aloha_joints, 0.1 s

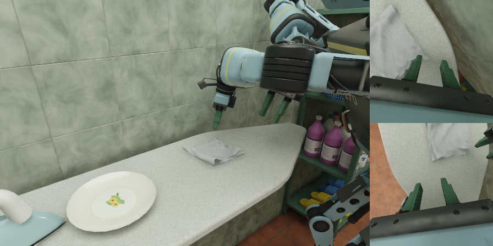R joints 152 3 -111 120 -90 56 70, 379 65 1008, 36 18 -92, 70 -70 14, 40. L joints 122 7 -102 82 86 -79 -109, 550 -14 939, 22 4 -97, -8 -99 -6, 40. Torso joints 421. Camera 504 785 1287, 18 -90 -40, -98 -19 -3
[2.134, 0.116, -1.777, 1.433, 1.495, -1.378, -1.899, 0.36, 2.654, 0.054, -1.937, 2.088, -1.579, 0.970, 1.224, 0.36, 0.421]

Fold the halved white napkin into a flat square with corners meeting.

[2.129, 0.116, -1.773, 1.425, 1.503, -1.386, -1.909, 0.28, 2.654, 0.054, -1.937, 2.088, -1.579, 0.970, 1.224, 0.36, 0.421]
